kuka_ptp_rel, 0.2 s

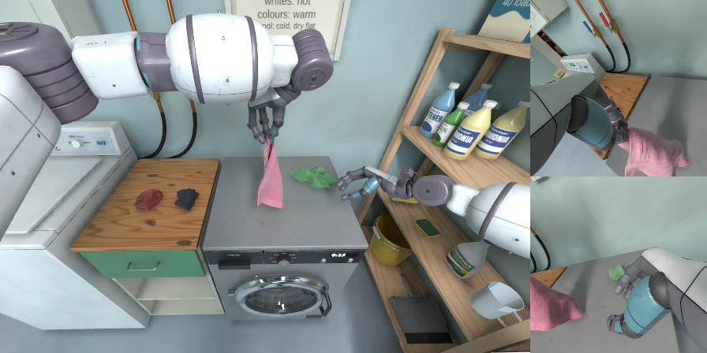R joints 70 73 -74 105 96 -18 41, 691 -282 1006, 6 77 -64, 100 -9 -1, 40, tips 21 28 153, 30 88 154, 5 88 154. L joints 117 19 -94 97 70 -112 125, 713 -3 1209, 2 1 -100, -60 -80 -2, 0, tips 22 -44 154, 30 -61 154, 6 -61 153. Torso joints 530. Base. Head 0 40. Camera 160 0 1516, 76 0 -64, 0 -100 0

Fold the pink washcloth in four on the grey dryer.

R: PTP_REL {A1 0.73, A2 0.49, A3 -1.37, A4 2.43, A5 -11.11, A6 1.01, A7 12.31}
R: GRIP(39.5)
L: PTP_REL {A1 2.22, A2 -1.08, A3 -3.09, A4 -2.02, A5 4.75, A6 0.11, A7 5.35}
